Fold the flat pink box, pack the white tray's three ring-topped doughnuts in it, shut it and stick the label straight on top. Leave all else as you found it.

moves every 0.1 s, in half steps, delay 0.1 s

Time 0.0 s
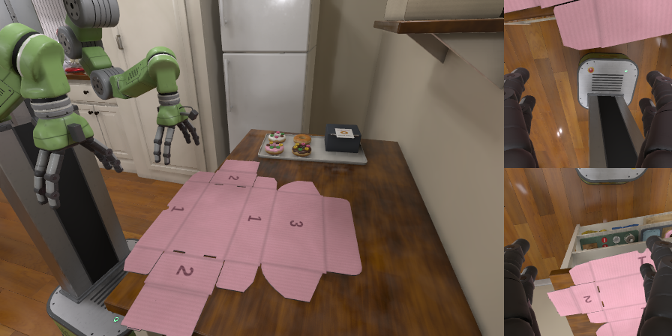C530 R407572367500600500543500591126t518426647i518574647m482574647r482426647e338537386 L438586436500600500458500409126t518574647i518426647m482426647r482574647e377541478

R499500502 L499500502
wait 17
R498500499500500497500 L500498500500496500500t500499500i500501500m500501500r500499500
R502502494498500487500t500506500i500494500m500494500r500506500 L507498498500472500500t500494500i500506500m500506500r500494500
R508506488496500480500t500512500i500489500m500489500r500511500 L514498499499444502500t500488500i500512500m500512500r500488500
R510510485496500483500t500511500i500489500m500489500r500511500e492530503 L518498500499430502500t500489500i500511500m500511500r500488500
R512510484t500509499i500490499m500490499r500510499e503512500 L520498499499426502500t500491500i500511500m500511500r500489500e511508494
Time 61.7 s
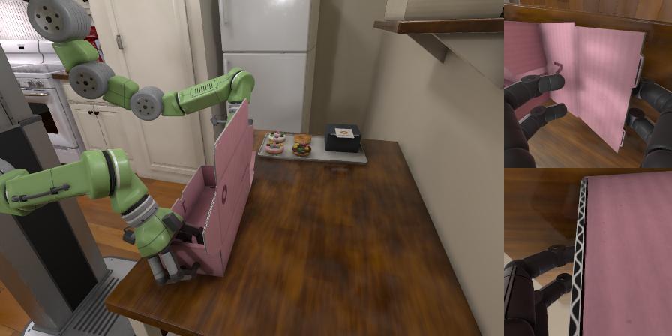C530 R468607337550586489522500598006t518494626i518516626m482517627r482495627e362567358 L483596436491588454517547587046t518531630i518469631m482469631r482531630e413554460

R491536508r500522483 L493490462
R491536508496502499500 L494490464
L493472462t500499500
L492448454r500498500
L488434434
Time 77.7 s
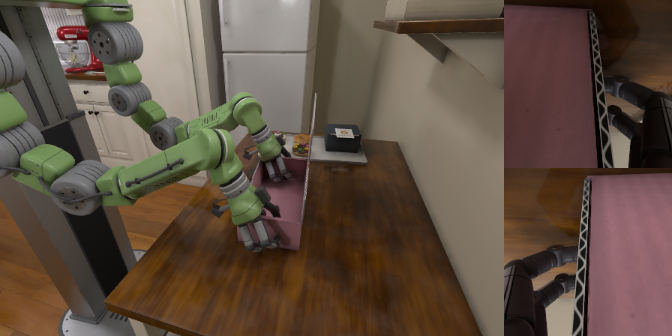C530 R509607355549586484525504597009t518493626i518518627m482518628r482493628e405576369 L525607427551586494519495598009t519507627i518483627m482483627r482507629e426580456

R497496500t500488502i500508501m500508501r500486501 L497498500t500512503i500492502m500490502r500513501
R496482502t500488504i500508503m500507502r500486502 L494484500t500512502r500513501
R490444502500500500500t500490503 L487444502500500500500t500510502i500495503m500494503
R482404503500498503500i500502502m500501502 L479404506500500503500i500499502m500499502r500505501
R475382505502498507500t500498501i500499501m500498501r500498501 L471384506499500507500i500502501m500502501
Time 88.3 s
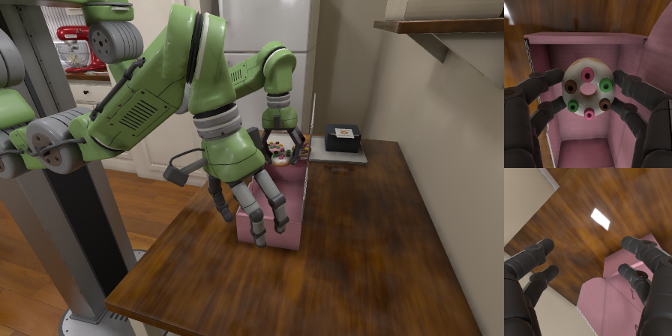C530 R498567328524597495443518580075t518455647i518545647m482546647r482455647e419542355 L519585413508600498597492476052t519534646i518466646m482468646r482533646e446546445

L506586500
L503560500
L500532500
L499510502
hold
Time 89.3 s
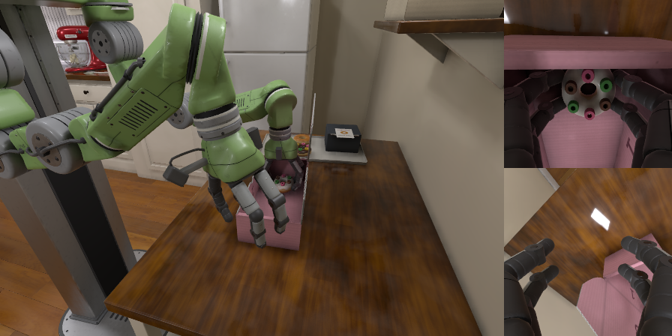C530 R498567328524597495443518580073t518456647i518545647m482545647r482455647e419542355 L520605413508600498597492477052t519534646i518466646m482468646r482533646e446557445

Rt500512500i500488500m500488500r500512500 L496490502t500501500i500498500m500498500r500501500
Rt500512500i500488500m500488500r500512500 L493450502t500502500i500497500m500497500r500502500
Rt500511500i500487500m500488500r500513500 L490406505t500503500i500497500m500497500r500503500
R496498502t500503499i500495499m500496499r500505499 L488384514t500508500i500491500m500491500r500509500
Rt500506498i500490497m500490497r500510497 L485390532t500507500i500491500m500491500
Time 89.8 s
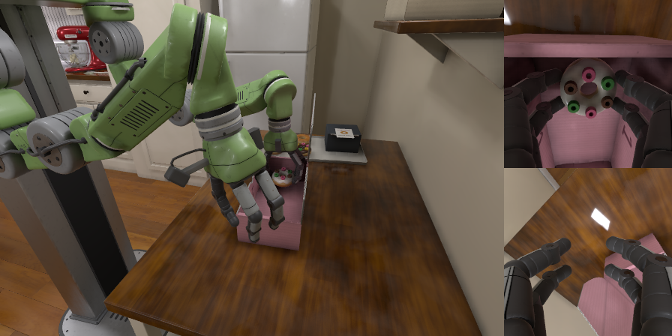C530 R498567328524597495442518580035t518475647i518526647m482526647r482473647e419542355 L519596413508600498597491477059t519538647i518463646m482465646r482536647e445553445

Rt500502500i500497500m500497500r500504500 L485426569502502504500i500494500
Rt500503500i500496500m500496500r500505500 L485464606i500498500
Rt500499501i500501501m500501501r500499501 L487490626502502507500
Rt500501500i500497500m500497500r500503500 L491498630502502507500
Rt500500501i500501501m500501501r500499501 L500500629502502507500
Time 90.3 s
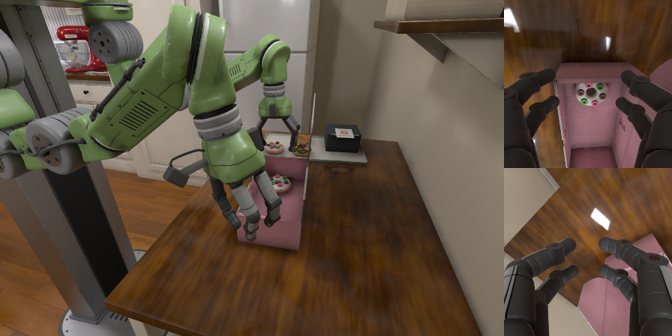C530 R498567328524597495442518580025t518479646i518520646m482520646r482480646e419542355 L516580432506600498597493476073t519544647i518455646m482456646r482544647e442545454

Rr500499500 L503502629502502507500
Ri500502500r500498500 L508506626503502505500
L509516621503502505500
L508540610e512506542
L504562590503502503500
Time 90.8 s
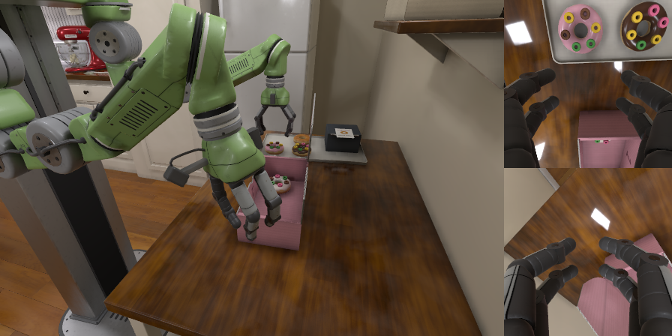C530 R498567328524597495443518580026t518479647i518521647m482521647r482479647e419542355 L518582464501600499597499474073t519544647i518455646m482456646r482544647e443542466

L500548552
hold
L497500500
hold
hold
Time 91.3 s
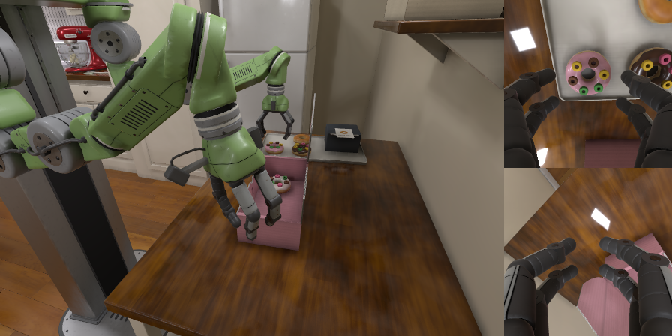C530 R498567328524597495443518580026t518479647i518521646m482521647r482479647e419542355 L518591477500600500596500473073t519544647i518455646m482456646r482544647e443545471

hold
L498498499
L497498497
hold
hold
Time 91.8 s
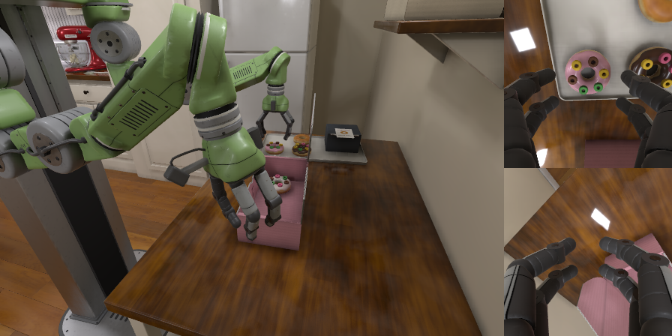C530 R498567328524597495442518580026t518479647i518521646m482521647r482479647e419542355 L518591477500600500596500473073t519544647i518455646m482456646r482544647e443545471

hold
L499536502t500497500i500503500m500503500r500498500
L499572502t500491500i500509500m500505500r500492500
L497574500t500495500i500505500m500505500r500490500
L498546499t500495500i500505500m500505500r500495500
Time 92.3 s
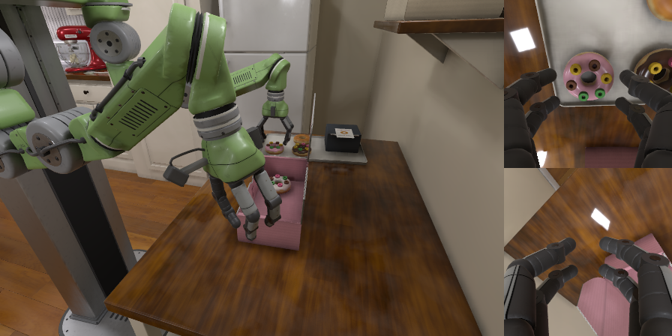C530 R498567328524597495443518580026t518479647i518521646m482521647r482479647e419542355 L518598477499600500596501473067t519541647i518458646m482458646r482542647e443550471

L497524500t500496500i500505500m500505500r500496500
L497512500t499500500i500501500m500501500r500499500
L497508500t500497500i500506500m500505500r500493499
L497506500t500493499i500511499m500510499r500488498
Lt500490498i500515498m500515498r500484497
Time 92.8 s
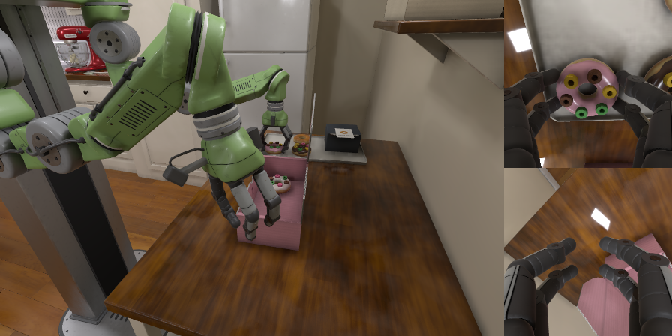C530 R498567328524597495443519580026t518479647i518521646m482521647r482479647e419542355 L518605476500600500596500473060t518538647i518461646m482461646r482537647e442554471

hold
hold
hold
L497452500t500493499i500512498m500511498r500488498
L497400497t500494499i500511498
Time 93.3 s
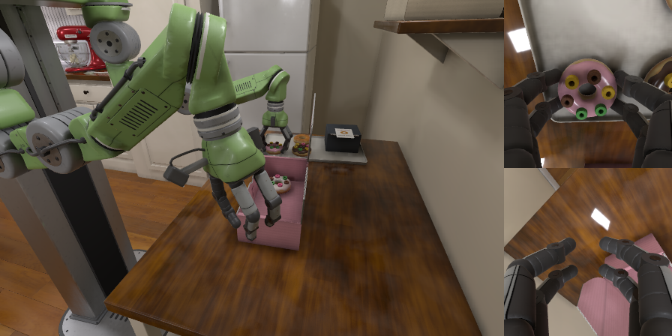C530 R498567328524597495443518580026t518479647i518521646m482521647r482479647e419542355 L518605476499600500596501473055t518535646i518464646m482464646r482534646e442554471

L497374476i500509499m500509499r500490499
L492390451498500499500
L489424414498498499500i500508499m500508499
L487462386500498497500
L488488373500498497500t500496500
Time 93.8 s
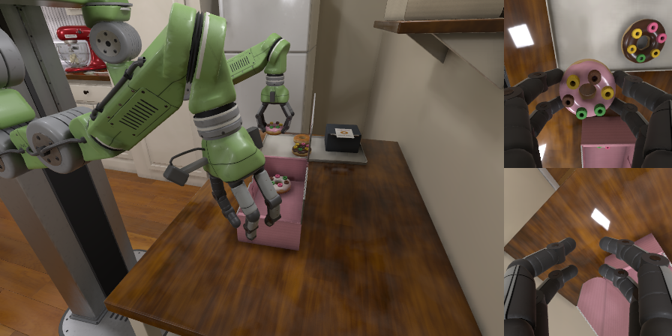C530 R498567328524597494443519580026t518479647i518521646m482521647r482479647e419542355 L517580464501600500597499474053t518534646i518465646m482465646r482533646e443541467

L488498373498498496500
L486500372r500492499
L486500372497500497500i500507499
L489498375498500496500
L490500373497498495500m500507499r500492498
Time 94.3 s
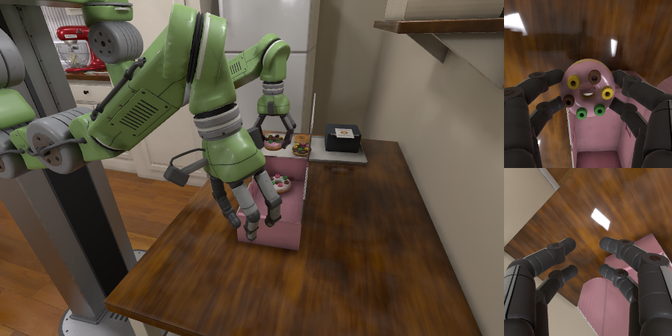C530 R498567328524597494443518580026t518479647i518521646m482521647r482479647e419542355 L514580431504600500597496475052t518534646i518466646m482466646r482533647e442543454

L490500373
L490502373497498495500
L493508376
L498516385e518500439
Re501496498 L499512428497500497500e514498459
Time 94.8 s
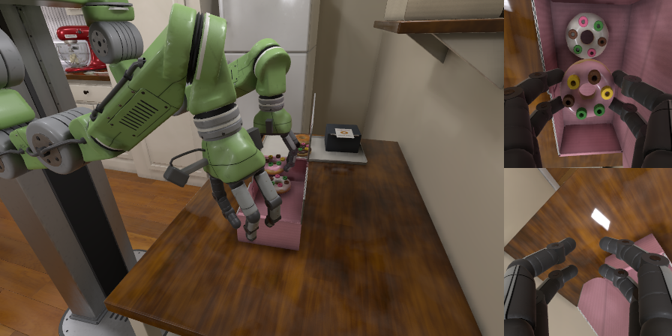C530 R498567328524597494443519580026t518479647i518521646m482521647r482479647e419542355 L513582398507600499597493477052t518533646i518466646m482466646r482532646e445544438

L498504475e505500485
hold
L499498507
L500506506
L503542503
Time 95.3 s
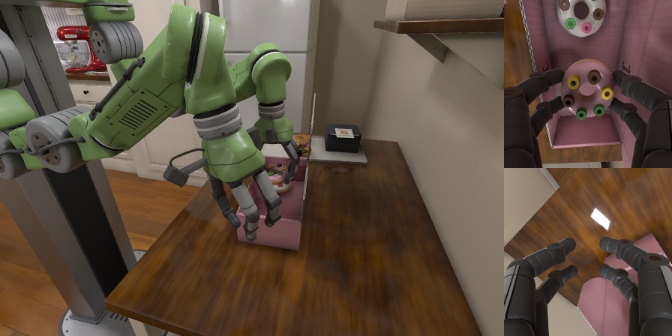C530 R498567328524597495442519580026t518479647i518521646m482521647r482479647e418541355 L513583391508600498597491477051t518533646i518466646m482466646r482532646e446544433

L506582500
L506598500
L504586501
L503558503
L500532503
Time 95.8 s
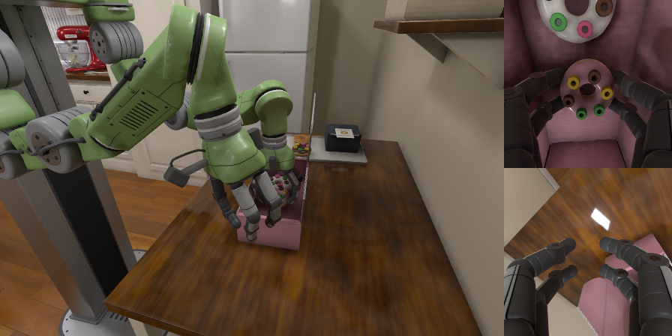C530 R498567328524597495442518580026t518479647i518521646m482521647r482479647e418541355 L514602391508600498597492477051t518533646i518466646m482466646r482532646e446553434

L499510502
hold
hold
Lr499493499
Lt500497499i500504499m500505499r500495499
L497504503t500499500i500501500m500502500r500498500
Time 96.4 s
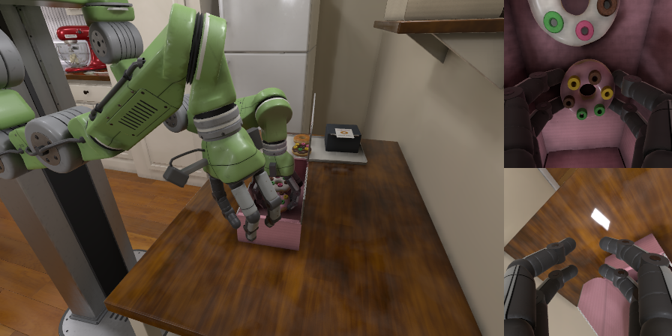C530 R498567328524597495442518580026t518479647i518521646m482521647r482479647e418541355 L515605391508600498597492477051t518533646i518467646m482466646r482532646e446555434

Lt500501500i500499500m500499500r500501500
L499500502t500501500i500499500m500498500r500501500
L497488500t500502500i500498500m500497500r500502500
L493448502t500503500i500497500m500497500r500502500
L492406506t500506500i500494500m500494500r500506500
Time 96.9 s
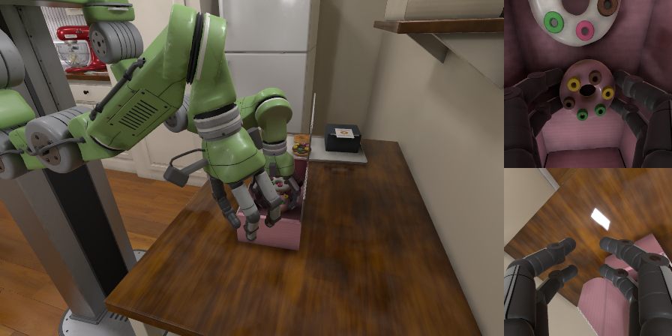C530 R498567328524597495442518580026t518479647i518521646m482521647r482479647e418541355 L514604391508600498597492477055t518535646i518465646m482464646r482535646e446555434

L492382522500502500500t500508500i500491500m500492500r500509500
L492386546502506501500r500508500
L495424588503510503500t500504500
L501468625503514505500
L504494646503518505500
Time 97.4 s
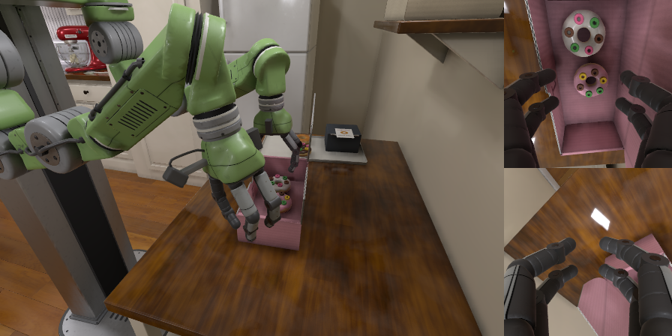C530 R498567328524597495442518580026t518479647i518521646m482521647r482479647e418541355 L513581403508600498596492472072t518544646i518456646m482456646r482544646e445545438

L508496650503520505500i500500501m500500501
L518496648503520505500
L532496641503520505500
L555500632503518505500
Re503502500 L576502620503518503500e564464542
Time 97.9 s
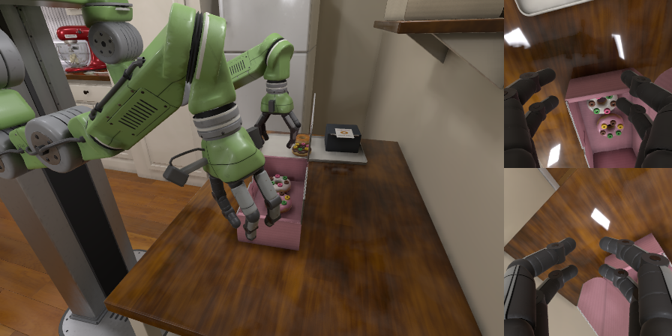C530 R498567328524597495443518580026t518479647i518521646m482521647r482479647e418541355 L519580440503600499590497456073t518544646i518455647m482456647r482544646e444542455

L591504609503518503500
L596512603503518503500
L582540594502514501500
L563562583501510498500
L534550553
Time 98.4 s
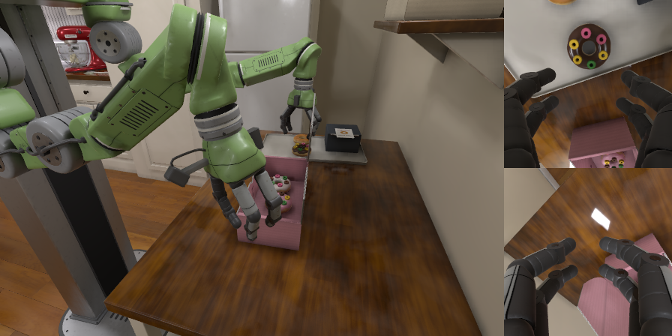C530 R498567328524597495443519580026t518479647i518521646m482521647r482479647e418542355 L540586467498600500582502443073t518544646i518456647m482456647r482544646e463533466

hold
hold
hold
hold
hold
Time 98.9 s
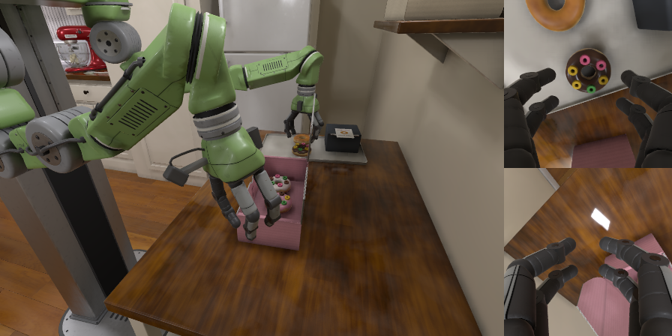C530 R498567328524597495443519580026t518479647i518521646m482521647r482479647e418542355 L543591471500600500582501442073t518544646i518456647m482456647r482544646e466535469

L499538502t500494500i500505500m500505500r500495500
L499572502t500490500i500510500m500510500
L497574500t500495500i500505500m500505500r500495500
L498548499t500495500i500505500m500505500r500495500
L497524500i500504500m500504500r500495500
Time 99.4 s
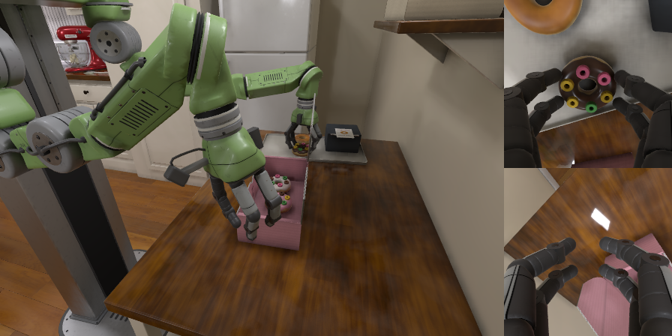C530 R498567328524597495442518580026t518479647i518521646m482521647r482479647e418542355 L544603471499600500582501442059t518537646i518462647m482462647r482539646e467540469

L496512499t500499500i500502500m500502500r500499500
L496508499t500495500i500508499m500508499r500494500
Lt500492499i500513498m500513498r500488499
Lt500490498i500515497m500515497r500486498
hold
hold
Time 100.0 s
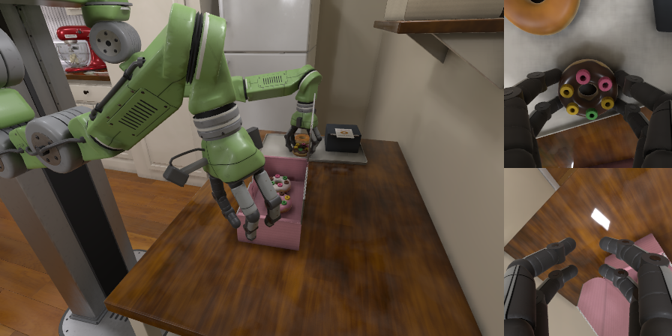C530 R498567328524597495442518580026t518479647i518521646m482521647r482479647e419542355 L544605471500600500582500442055t519535646i518464646m482464646r482536646e466542469

Li500513498
L496494502i500512498
L496446502t500494499i500510499m500511499r500490499
L493392496i500509499m500509499r500491499
L472370474498496499500i500508499
L448390447500494500500i500507499m500508499r500492499
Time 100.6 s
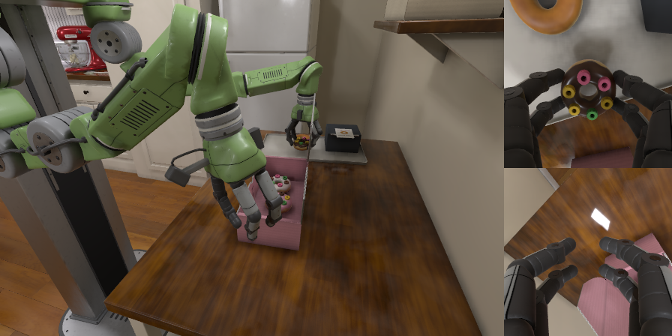C530 R498567328523597495442518580026t518479647i518521646m482521647r482479647e419542355 L544595471500600500582500442051t519534646i518467646m482466646r482535646e466538469

L423432421500490500500
L407470402498488499500t500495500i500506499m500507499r500493499
L404494391498486499500
L411498386500486500500
L424500377499486502500
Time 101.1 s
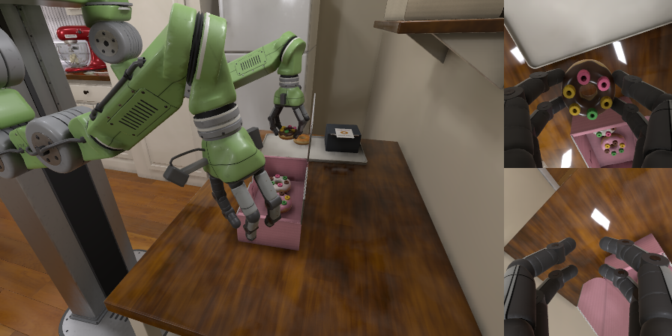C530 R498567328523597495442518580026t518479647i518521646m482521647r482479647e419541355 L526580451503600500586497450051t519533646i518467646m482467646r482534646e450539461

L440500367497486500500
L460500360497484497500e489508443
L472500357497484497500
L478500357497486497500
L481498360497486497500
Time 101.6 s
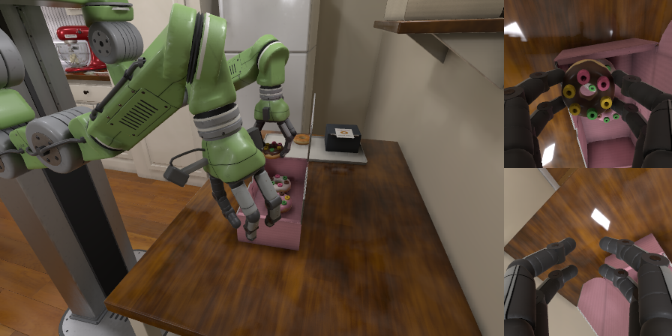C530 R498567328524597495443518580026t518479647i518521646m482521647r482479647e419542355 L512580417505600500592495462050t519533646i518467646m482467646r482534646e442543447

L481498360497484497500
L482500358495484496500
L487508359495486496500
L490516370497490497500
L494510418497494497500
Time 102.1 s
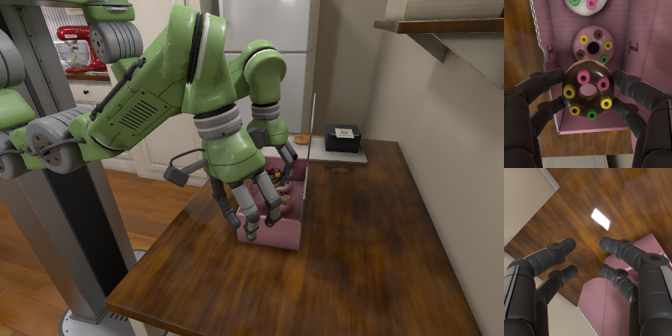C530 R498567328524597494443519580026t518479647i518521646m482521647r482479647e419542355 L508581380507600499596493474050t519533646i518467646m482467646r482534646e446542427

L496502470
Lt500496499
hold
hold
hold
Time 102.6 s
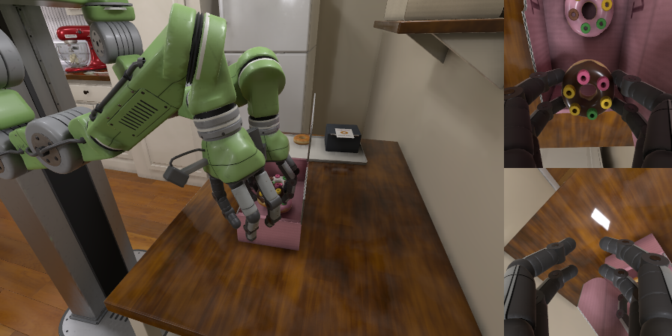C530 R498567328524597495443518580026t518479647i518521646m482521647r482479647e419542355 L508583370508600498597492477050t519533646i518467646m482467646r482534646e447541421

hold
L500498503
hold
hold
hold
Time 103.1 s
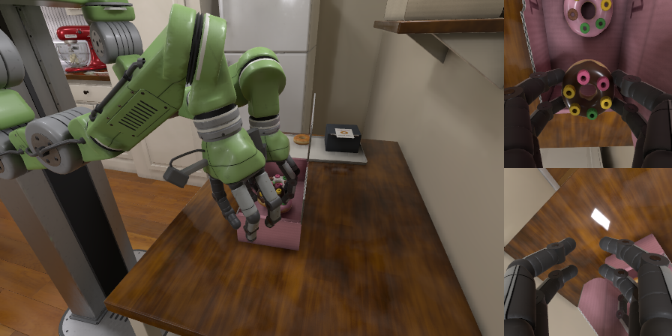C530 R498567328524597495443518580026t518479647i518521646m482521647r482479647e419542355 L508583370508600498597492477050t519533646i518467646m482467646r482534646e447541421

hold
L502542501
L504584501
L504602501
L504586501
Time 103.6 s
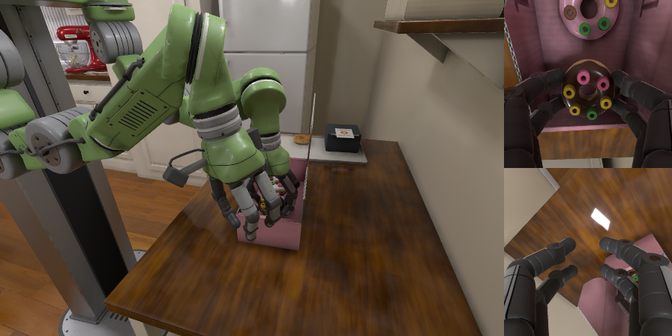C530 R498567328524597495443518580026t518479647i518521646m482521647r482479647e419542355 L509594370508600499597492477050t519533646i518467646m482467646r482534646e447545421

L503560503
L500532503
L500510503
hold
Li500505500
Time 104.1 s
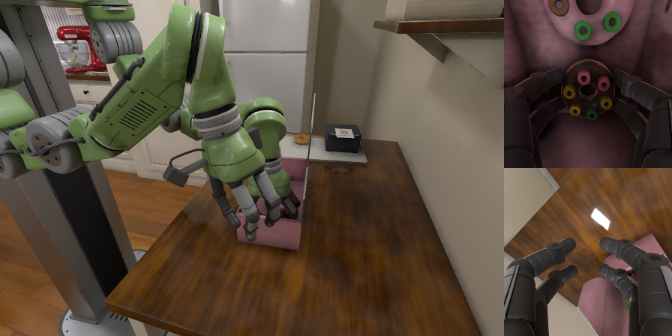C530 R498567328524597495443518580026t518479647i518521646m482521647r482479647e419542355 L510605369508600498597492477050t519533646i518467646m482467646r482534646e447551422

hold
L497504503t500497499i500504500m500504500r500495499
L497506503t500499500i500501500m500502500r500498500
Lt500501500i500499500m500499500r500501500
L497502503t500501500m500499500r500501500
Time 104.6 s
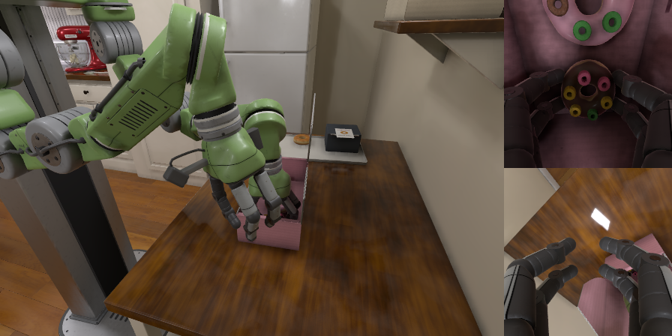C530 R498567328524597495443518580026t518479647i518521646m482521647r482479647e419542355 L510605369508600498597492477051t519534646i518467646m482467646r482534646e447551422

L497488503t500502500i500498500m500498500r500502500
L495448503t500503500i500497500m500497500r500502500
L489404506t500506500i500494500m500494500r500506500
L480378520t500506500i500493500m500494500
L474380533i500495500
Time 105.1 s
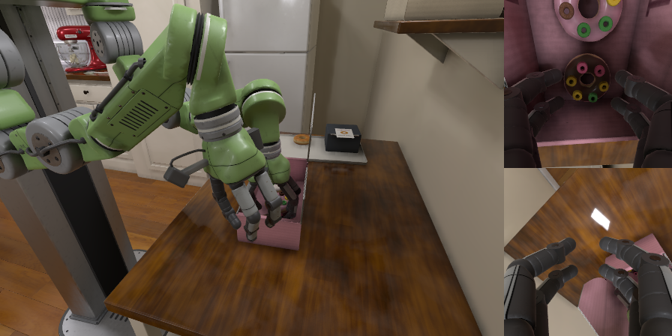C530 R498567328524597495442518580026t518479647i518521646m482521647r482479647e419542355 L509593370509600498597491477061t519539646i518462646m482462646r482539646e447548422

L481422526
L492468512
hold
hold
R510488516503488497500 L510484559497498497500t500497500i500503500m500503500r500497500
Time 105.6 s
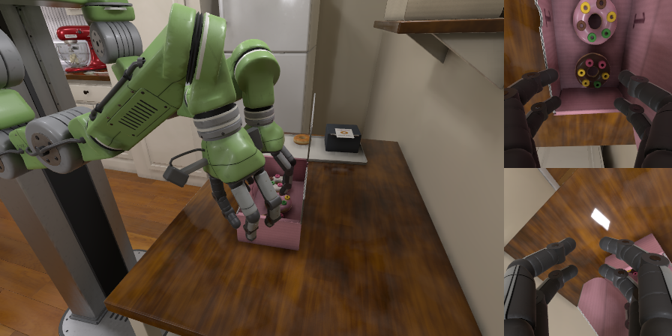C530 R498567328524597495442518580026t518479647i518521646m482521647r482479647e419542355 L506580374508600498597492477067t519542646i518459646m482459646r482541646e445542424

R521478531504474493500 L519468613493496496500t500491500i500509500m500509500r500491500
R527470542502468491500 L525460643488496495500t500488500i500512500m500512500r500488500
R527472542502468491500 L527462644491496495500t500488500i500512500m500512500r500488500
R528474538503470490500 L528464643491494495500t500489500i500512500m500512500r500488500
R527474533503470490500 L529462638491494495500t500499500i500502500m500502500r500498500
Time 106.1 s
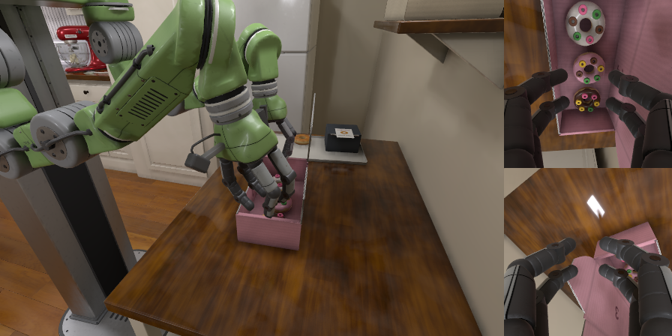C530 R504561336529596503427520565026t518479647i518521646m482521647r482479647e421539355 L512572402513599491597486481042t519528646i518471646m482471646r482529646e443545439

R527474533503470490500 L529462635491496495500t500496499i500507499m500507499r500493499
R528474535503470487500 L533458631490496494500t500496500i500503500m500503500r500497500
R534476534503472487500 L553448601481492492500t500496500i500504500m500504500r500496500
R542482531502476489500 L578440562475488489500t500501501i500499501m500499501r500500501
R550492519501484493500 L604450511475488489500t500498499i500506499m500506499r500494499
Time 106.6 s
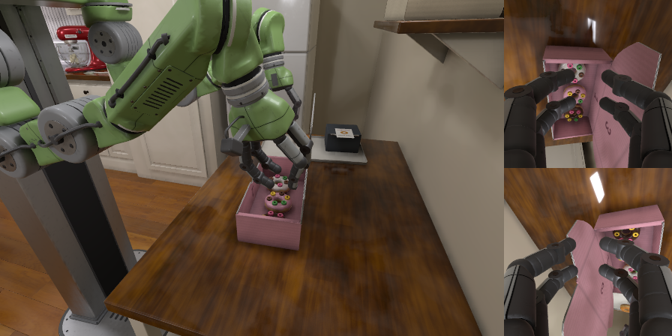C530 R513555345536592514415527545026t518479647i518521646m482521647r482479647e426537355 L523561432519596479597478489029t519522646i518477646m482478646r482522646e445543456

R550508506 L610474473479490490500t500499500i500501500m500501500r500499500
R533528499e517502499 L573508468t500497499i500503499m500503499r500497499
R510544498 L523536483t500495499i500507498m500507498r500493498
R494544500 L495546496t500501500i500501500m500501500r500499500
R490534502500500497500 L492538501t500498500i500504499m500504499r500496499
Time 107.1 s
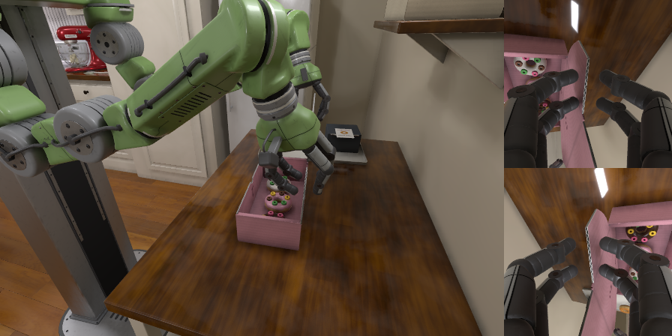C530 R522562346537592516413528541026t518479647i518521646m482521647r482479647e431537355 L541561429525592469596473497020t519519645i518483645m482483645r482517645e460542458

R494522500 L494524500t500502502i500496502m500495502r500505502
Lt500501501
hold
hold
R496498502 Li500499500
